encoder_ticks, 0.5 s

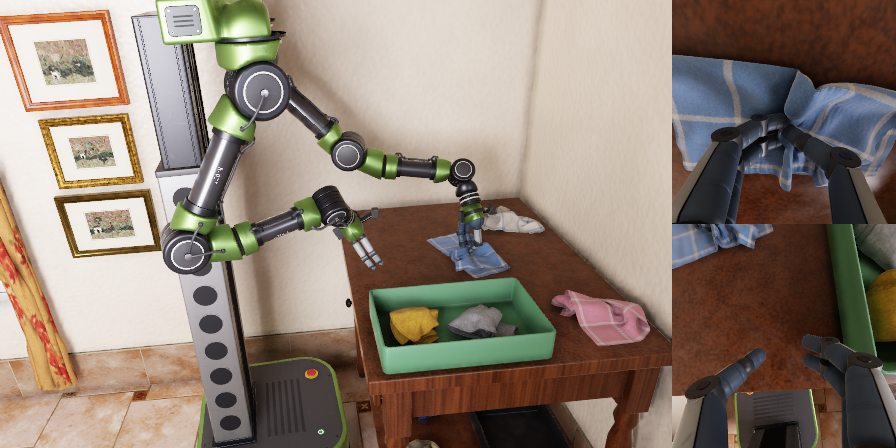R joints -12 -38 138 34 -65 90, 337 -128 863, 50 -4 -86, -6 -100 1, 40, tips 0 -29 146, 12 28 147, -12 28 147. L joints -14 37 46 39 -69 105, 667 5 775, 0 0 -100, 18 -98 0, 0, tips 0 6 142, 12 -6 144, -12 -5 144. Torso joints 609. Base. Camera 90 -1291 1542, 12 89 -43, 99 -15 -5
1907,1616,3622,2434,1306,3071,40,0,-29,146,12,28,147,-12,28,147,1885,2470,2577,2486,1261,3246,0,0,6,142,12,-6,144,-12,-5,144,609,0,0,2048

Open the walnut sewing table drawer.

1906,1615,3623,2434,1307,3071,40,0,-29,146,12,28,147,-12,28,147,1885,2457,2636,2477,1223,3276,0,0,-16,127,12,13,135,-12,13,134,609,0,0,2048
